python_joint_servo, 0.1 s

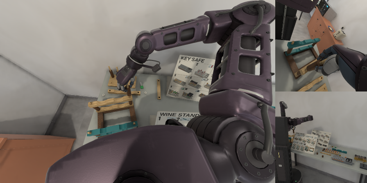R joints 104 43 -107 127 118 -48 -42, 326 -20 277, 0 0 -100, -39 92 -1, 17, tips 12 24 104, 20 53 105, 6 54 106, -8 36 47, -18 35 43. Torso joints 726. Base. Camera 113 -17 647, 44 -10 -89, -23 -97 0
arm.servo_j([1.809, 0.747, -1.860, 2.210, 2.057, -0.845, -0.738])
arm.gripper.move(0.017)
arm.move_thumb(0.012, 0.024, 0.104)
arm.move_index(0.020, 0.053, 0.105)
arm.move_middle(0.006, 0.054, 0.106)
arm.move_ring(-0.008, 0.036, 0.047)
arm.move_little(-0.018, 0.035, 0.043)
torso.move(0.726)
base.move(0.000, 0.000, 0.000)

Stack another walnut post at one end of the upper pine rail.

arm.servo_j([1.792, 0.752, -1.864, 2.208, 2.045, -0.834, -0.750])
arm.gripper.move(0.002)
arm.move_thumb(0.014, 0.042, 0.097)
arm.move_index(0.018, 0.043, 0.102)
arm.move_middle(0.005, 0.044, 0.102)
arm.move_ring(-0.008, 0.035, 0.047)
arm.move_little(-0.018, 0.035, 0.042)
